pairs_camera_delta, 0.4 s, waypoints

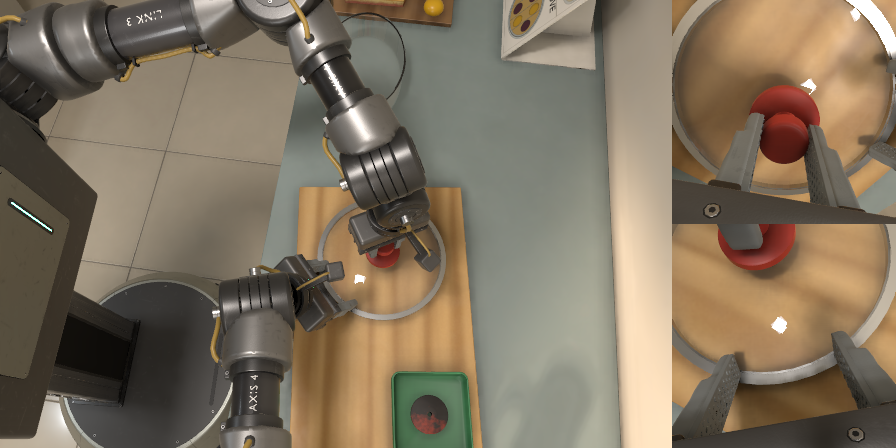R -1 103 898, 49 -1 87, 57 76 -31, 72. L 79 35 880, 1 37 93, -93 36 -13, 32. Base. Camera 909, -1 -37 -93

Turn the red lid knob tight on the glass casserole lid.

R: position x=+1 y=+3 z=+6 rotation rx=-0.6 ry=-0.5 rz=+0.2 grip=+1 | L: position x=+1 y=+1 z=+1 rotation rx=+0.6 ry=+20.8 rz=+52.2 grip=-14 | base forward=+0 left=+0 turn_left=+0.0
